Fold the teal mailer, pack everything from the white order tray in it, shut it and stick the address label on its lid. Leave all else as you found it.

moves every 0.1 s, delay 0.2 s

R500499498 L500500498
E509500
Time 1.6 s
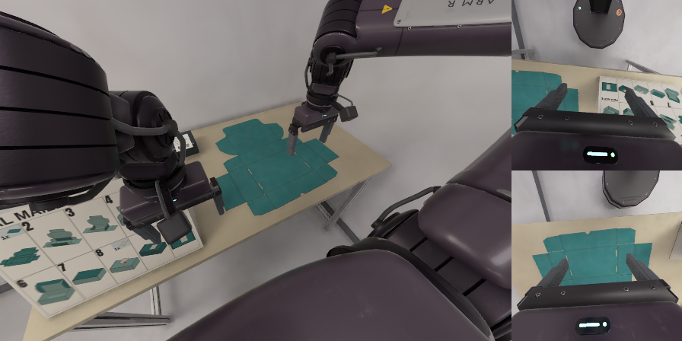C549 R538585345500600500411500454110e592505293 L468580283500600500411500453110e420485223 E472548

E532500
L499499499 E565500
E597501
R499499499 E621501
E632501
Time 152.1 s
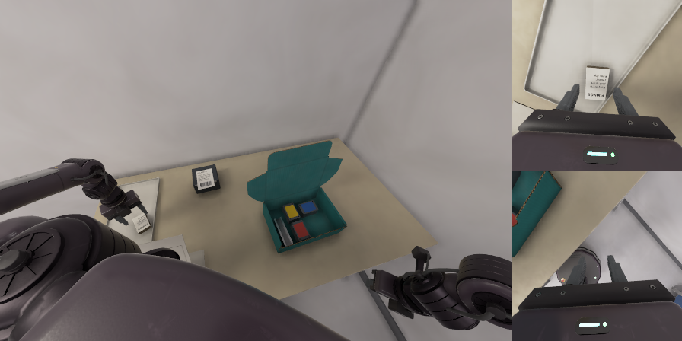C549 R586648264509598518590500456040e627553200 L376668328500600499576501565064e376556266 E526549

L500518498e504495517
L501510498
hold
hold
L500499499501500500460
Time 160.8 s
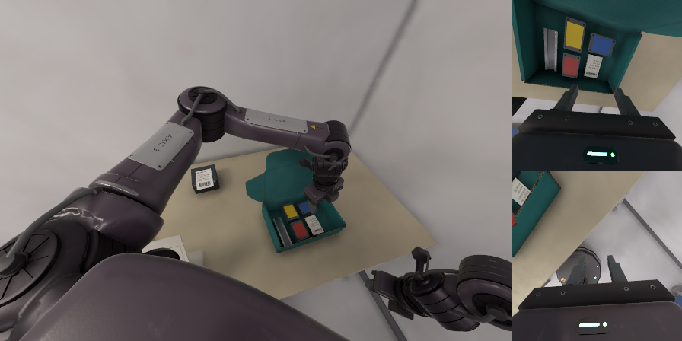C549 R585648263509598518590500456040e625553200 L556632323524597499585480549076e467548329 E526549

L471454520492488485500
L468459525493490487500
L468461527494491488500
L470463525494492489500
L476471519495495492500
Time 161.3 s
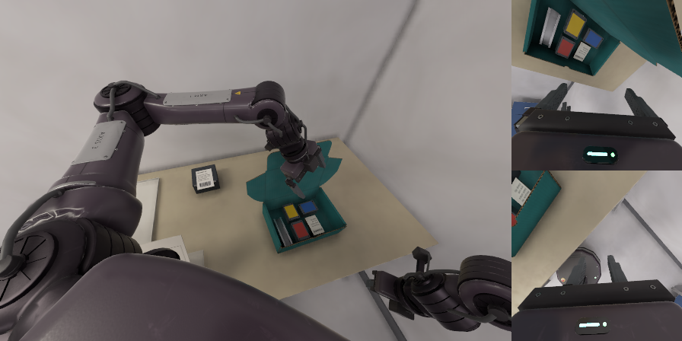C549 R586648263509598518590500456040e626553200 L542605331554584498559464573110e430547328 E526549

L484481512497497494500
L493490506498498497500
hold
hold
hold
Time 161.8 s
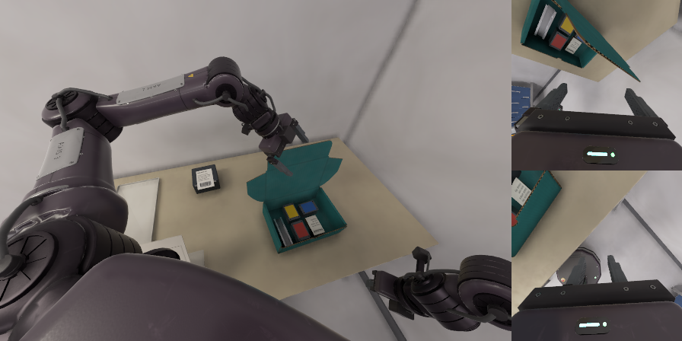C549 R586648263509598518590500456040e626553200 L532592340565576498546463580110e415548322 E526549

hold
hold
hold
L500500498
L500500498
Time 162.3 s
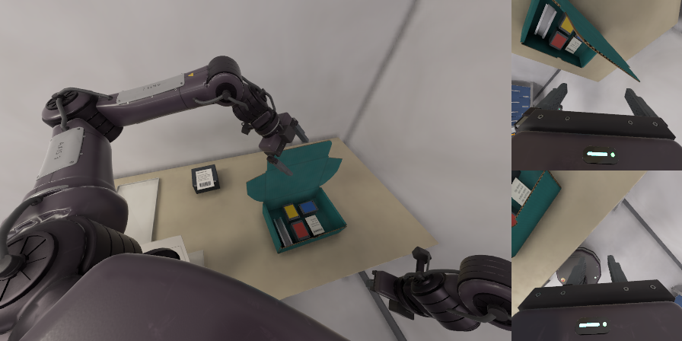C549 R586648263509598518590500456040e626553200 L532592340565576498546463581110e415548322 E526549

hold
hold
hold
B500496506
B499488516
B498478527
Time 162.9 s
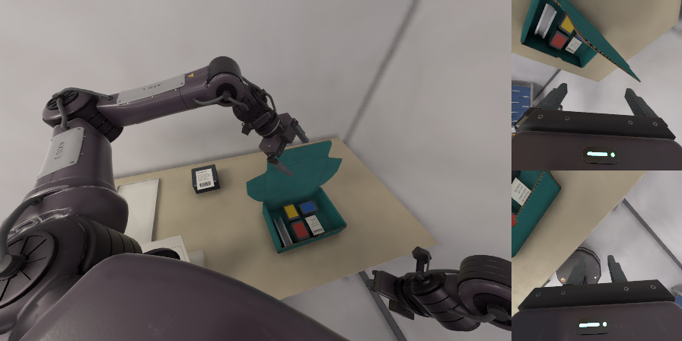C549 R586648263509598518590500456040e626553200 L532592340565576498546463581110e415548322 E526549

B498470537
B498463546
B498456555
B498450563
B499446569
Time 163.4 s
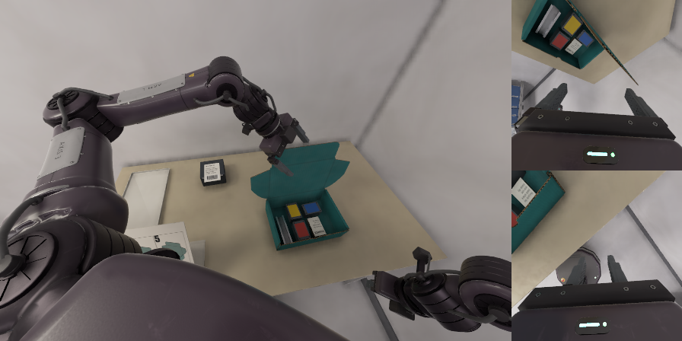C549 R586647263509598518590499456040e627553199 L532592339565576497546463580110e416548322 E526549

B499443573
B499441575
B499440577
B499439577
B499441575
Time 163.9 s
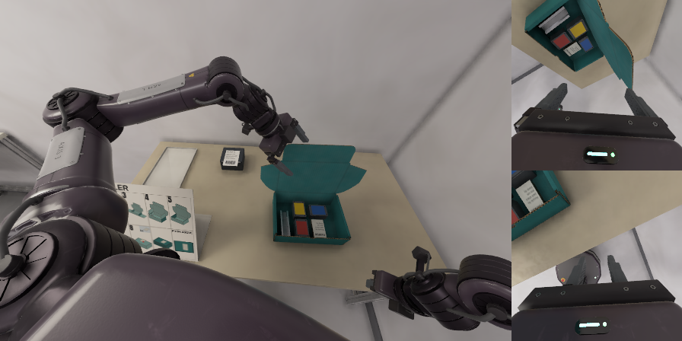C549 R586648264509598518590500456040e626553200 L532592340565576497546463581110e415548322 E526549

B499444571
B498448566
B498453560
B499460552
B499467542
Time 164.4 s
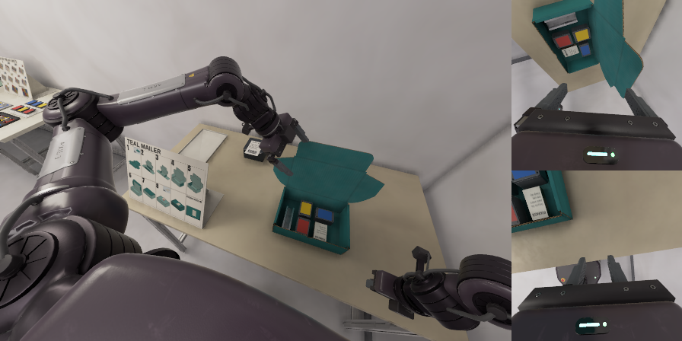C549 R586648264509598518590500456040e626553200 L532592340565576498546463581110e414548322 E526549

B498475532
B498483522
B499491512
hold
hold
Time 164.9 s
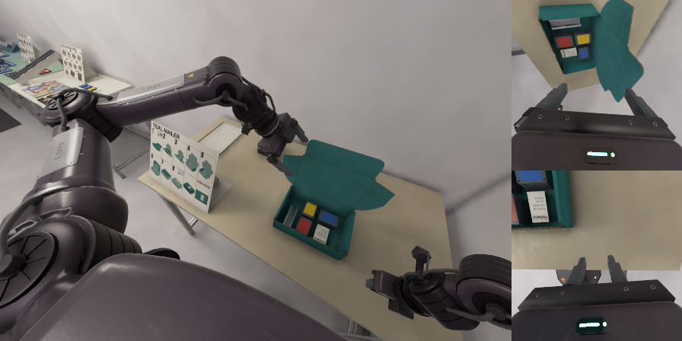C549 R585648264509598518590500456040e625553200 L531592340565576498546463581110e414548322 E526549

hold
hold
hold
L501499499
L506500506
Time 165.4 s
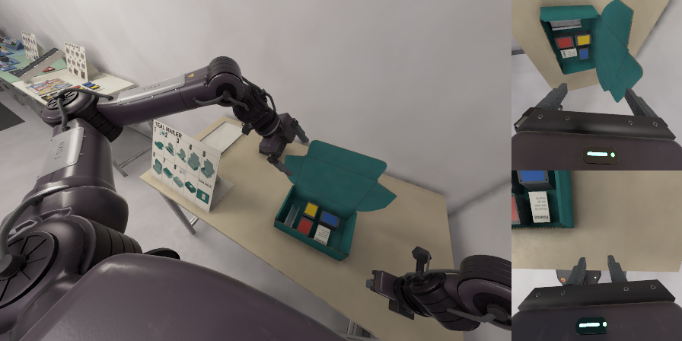C549 R586648263509598518590500456040e626553199 L532592340565576497546463581110e415548322 E526549

L512500515
L521501526
L528502532
L531507529501500500500
L530513522
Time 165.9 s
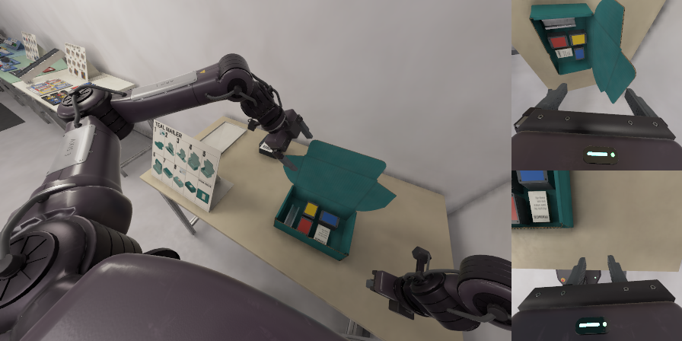C549 R586648264509598518590500456040e626553200 L538592347565576497546463581110e422548325 E526549

L527519511
L523523502501499500460
L518522498501499500460e520507503
L514518498501500499460e514505503
L507510499503500498500
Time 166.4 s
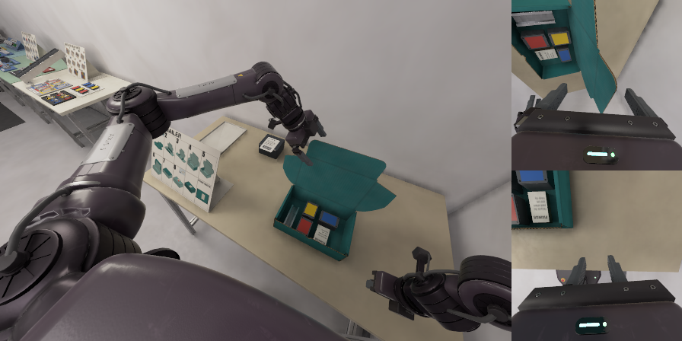C549 R586648263509598518590500456040e626553199 L553601356565576498547463580110e438550330 E526549

L500504498505500497460
L496500495509500494460
L494500492513500492460
L492502489515500492460
L492504487515500491460
